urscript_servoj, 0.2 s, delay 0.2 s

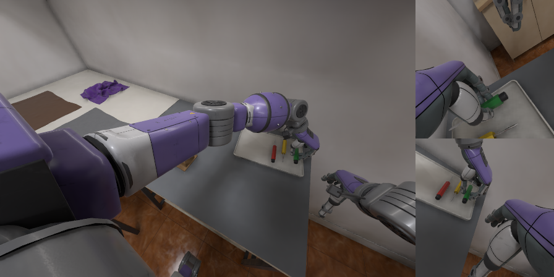R joints 77 55 -69 129 -147 81 -109, 457 -158 915, 0 0 -100, 100 0 0, 96, tips 15 -12 123, 21 106 124, 4 106 125, -13 107 122. L joints 94 1 -76 38 94 -53 -53, 622 -74 856, 6 1 -100, -23 97 0, 12, tips 15 -33 124, 25 -60 126, 7 -61 125, -10 -42 56. Torso joints 446. Base. Head 34 49. Camera 145 44 1328, 54 37 -75, 57 -82 0
servoj([1.3448, 0.9636, -1.2053, 2.2576, -2.5685, 1.4223, -1.9097]) # right
rq_move(0) # right
set_thumb([0.015, -0.012, 0.123]) # right
set_index([0.021, 0.106, 0.124]) # right
set_middle([0.004, 0.106, 0.125]) # right
set_ring([-0.013, 0.107, 0.122]) # right
servoj([1.6326, 0.0237, -1.3341, 0.6609, 1.6349, -0.9263, -0.9252]) # left
rq_move(223) # left
set_thumb([0.015, -0.033, 0.124]) # left
set_index([0.025, -0.060, 0.126]) # left
set_middle([0.007, -0.061, 0.125]) # left
set_ring([-0.010, -0.042, 0.056]) # left
set_torso([0.446])
set_base([0.000, 0.000, 0.0000])
set_head([0.6007, 0.8502])

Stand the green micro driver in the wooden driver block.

servoj([1.3433, 0.9646, -1.2057, 2.2571, -2.5693, 1.4203, -1.9099]) # right
servoj([1.6639, 0.3285, -1.3046, 1.1314, 1.6414, -0.9147, -0.5975]) # left
rq_move(255) # left
set_thumb([0.018, -0.051, 0.118]) # left
set_index([0.023, -0.051, 0.123]) # left
set_middle([0.006, -0.053, 0.121]) # left
set_head([0.5993, 0.8504])
